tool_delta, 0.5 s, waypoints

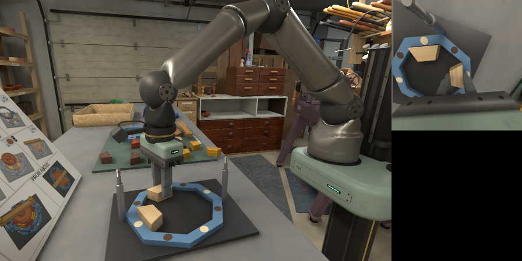R -76 258 427, 0 100 0, -64 -1 77, 29. Base. Camera 293, 0 27 96, 100 -1 0

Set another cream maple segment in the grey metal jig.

R500500502500500500513 B500500500
